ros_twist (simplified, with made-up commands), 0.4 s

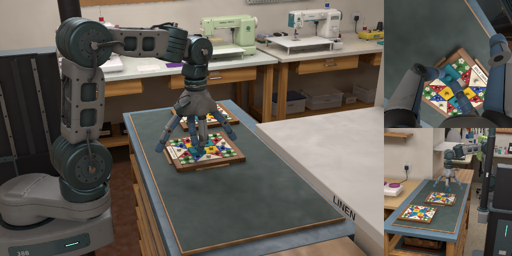R 30 451 82, 0 -1 -100, -100 -5 0, 21, tips 0 -21 157, 108 0 150, 0 19 157, -107 0 151. Base. Camera 991 192 547, -89 23 -39, 26 96 -4

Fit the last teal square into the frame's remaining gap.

twist: {linear: {x: -0.130, y: 0.037, z: -0.019}, angular: {x: 0.01, y: -0.01, z: -0.09}}
gripper: {position: 0.006}
thumb: {thumb_x: 0.000, thumb_y: 0.000, thumb_z: 0.000}
index: {index_x: 0.000, index_y: 0.000, index_z: 0.000}
middle: {middle_x: 0.000, middle_y: 0.000, middle_z: 0.000}
ring: {ring_x: 0.000, ring_y: 0.000, ring_z: 0.000}
cmd_vel: {linear: {x: 0.000, y: 0.000}, angular: {z: 0.000}}
